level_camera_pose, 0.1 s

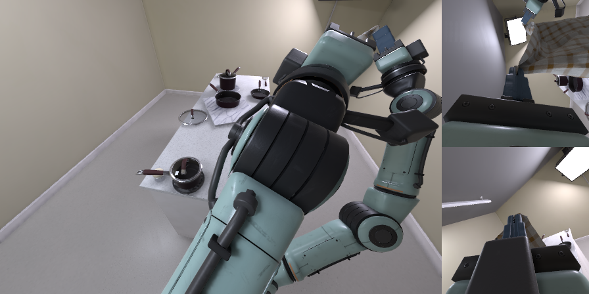R 437 57 501, -2 -48 87, 88 41 25, 2. L 166 53 264, 53 -16 83, -17 94 28, 2. Camera 1623, 0 69 72, 100 0 0
R609514375498452587588541525002 L542513316553484583483594528002

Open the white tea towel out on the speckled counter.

R609514375498451587588541525003 L542513316553484583483594528004
